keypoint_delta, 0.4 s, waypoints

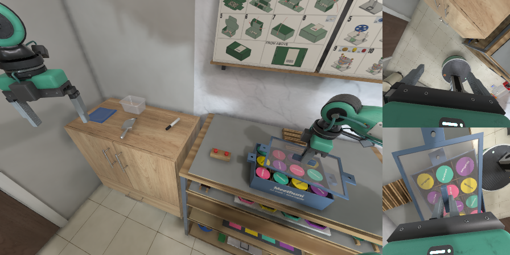R 411 434 351, 1 100 0, -51 0 -86, 14. L -342 235 319, 0 100 0, 99 0 13, 110. Base. Camera 568, 0 64 77, 100 0 0

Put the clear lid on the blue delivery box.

R463510500491500498505500502 L500499500501501500501501500 B500500500
